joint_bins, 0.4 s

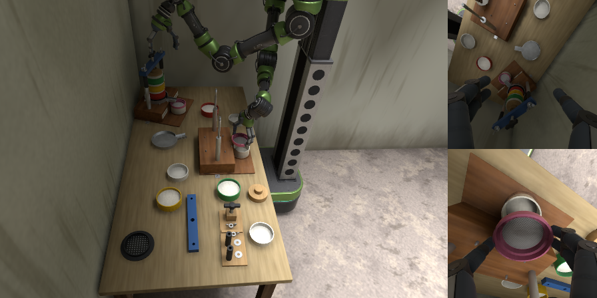R joints -77 34 52 -37 -106 -49, 285 311 120, 14 10 -98, -58 81 0, 86, tips 0 -51 145, 12 51 147, -12 52 146. L joints -14 50 96 -26 -111 -157, 664 119 513, 0 0 -100, 90 43 -1, 102, tips 0 60 145, 12 -59 147, -12 -59 147. Torso joints 649. Base. Camera 533 1483 1135, -10 -73 -68, -99 8 6

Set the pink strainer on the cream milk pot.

127 125 127 131 131 131 143 128 128 128 128 128 128 128 128 128 128 128 128 128 128 128 207 128 128 128 128 128 128 128 128 128 128 128 128 128
